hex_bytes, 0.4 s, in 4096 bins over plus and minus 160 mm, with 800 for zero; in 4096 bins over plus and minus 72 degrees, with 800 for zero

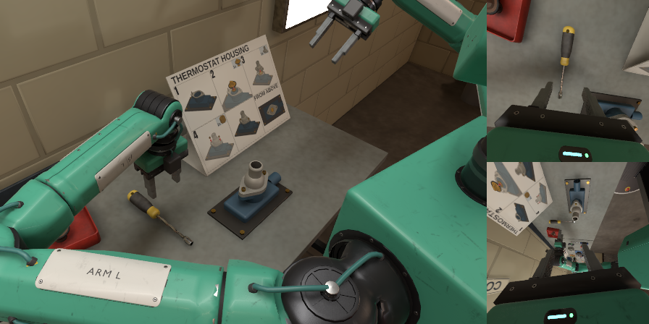R 212 350 783, -58 71 -40, 74 26 -62, 56. L -147 603 572, -4 100 4, 65 0 76, 60. Base. Camera 738, 4 67 74, 100 -6 0

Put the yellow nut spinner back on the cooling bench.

7FF80380A8008008007E47C980979280080080073F800800800
